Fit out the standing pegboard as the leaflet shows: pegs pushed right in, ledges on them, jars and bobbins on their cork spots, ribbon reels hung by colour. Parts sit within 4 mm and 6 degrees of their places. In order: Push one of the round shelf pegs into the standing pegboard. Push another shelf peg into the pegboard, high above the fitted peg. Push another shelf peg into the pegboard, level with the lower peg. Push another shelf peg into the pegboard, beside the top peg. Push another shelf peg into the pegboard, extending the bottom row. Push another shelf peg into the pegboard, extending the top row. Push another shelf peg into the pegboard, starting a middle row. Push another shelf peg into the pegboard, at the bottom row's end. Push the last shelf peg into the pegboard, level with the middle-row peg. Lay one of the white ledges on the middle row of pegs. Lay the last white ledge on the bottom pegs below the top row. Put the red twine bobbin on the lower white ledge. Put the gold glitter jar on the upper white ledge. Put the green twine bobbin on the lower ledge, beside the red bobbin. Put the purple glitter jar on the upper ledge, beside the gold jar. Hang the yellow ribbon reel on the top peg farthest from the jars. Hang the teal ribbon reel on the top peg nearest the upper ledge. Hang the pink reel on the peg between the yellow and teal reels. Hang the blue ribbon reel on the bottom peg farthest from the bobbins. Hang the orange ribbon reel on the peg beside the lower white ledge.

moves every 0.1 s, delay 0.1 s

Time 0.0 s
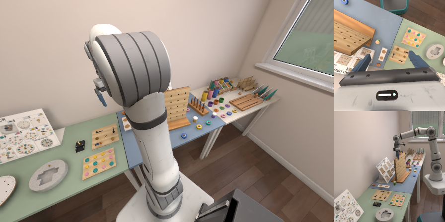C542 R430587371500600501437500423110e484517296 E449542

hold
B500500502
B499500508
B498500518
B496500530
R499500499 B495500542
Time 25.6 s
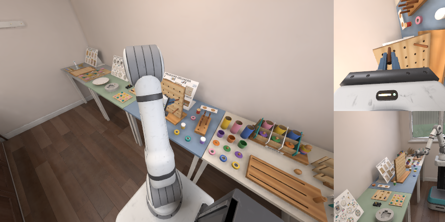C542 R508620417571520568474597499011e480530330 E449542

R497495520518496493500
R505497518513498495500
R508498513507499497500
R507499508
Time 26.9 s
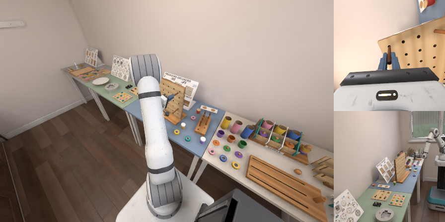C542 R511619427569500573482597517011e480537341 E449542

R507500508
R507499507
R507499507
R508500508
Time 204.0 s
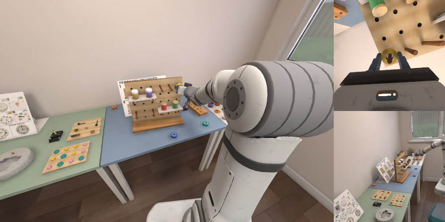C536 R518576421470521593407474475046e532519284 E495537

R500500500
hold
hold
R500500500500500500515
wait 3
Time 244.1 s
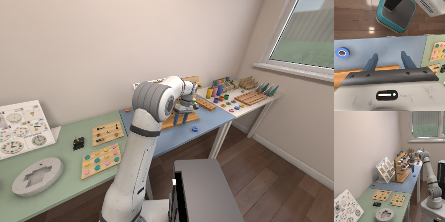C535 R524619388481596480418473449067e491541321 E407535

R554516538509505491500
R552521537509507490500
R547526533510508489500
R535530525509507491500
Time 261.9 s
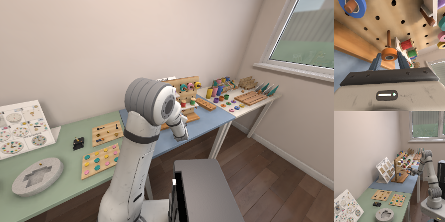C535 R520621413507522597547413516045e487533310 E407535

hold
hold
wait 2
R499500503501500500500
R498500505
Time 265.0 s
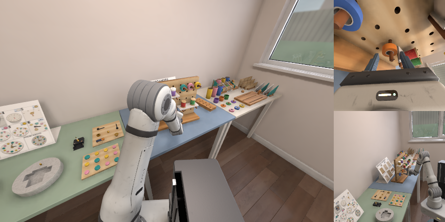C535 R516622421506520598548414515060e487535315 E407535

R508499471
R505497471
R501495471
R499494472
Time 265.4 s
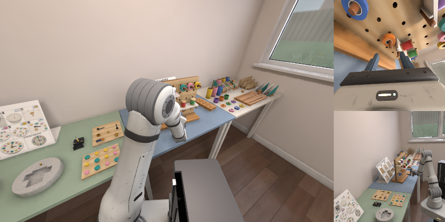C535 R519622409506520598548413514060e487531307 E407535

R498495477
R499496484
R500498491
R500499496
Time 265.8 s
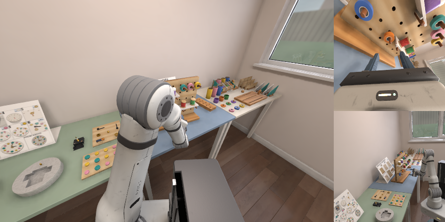C535 R518620400506520598548413515060e486529302 E407535

hold
hold
hold
hold
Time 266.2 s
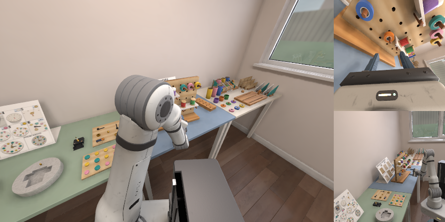C535 R518620399506520598548413515060e486529302 E407535

hold
hold
hold
hold
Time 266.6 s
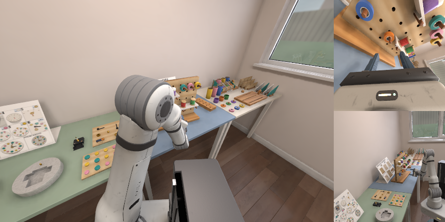C535 R518620399506520598548413515060e486529302 E407535

hold
hold
hold
hold
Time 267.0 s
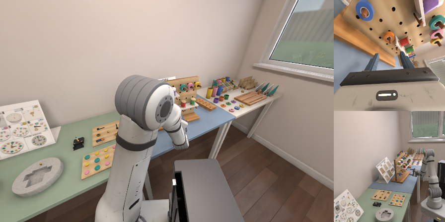C535 R518620399506520598548413515060e486529302 E407535

done
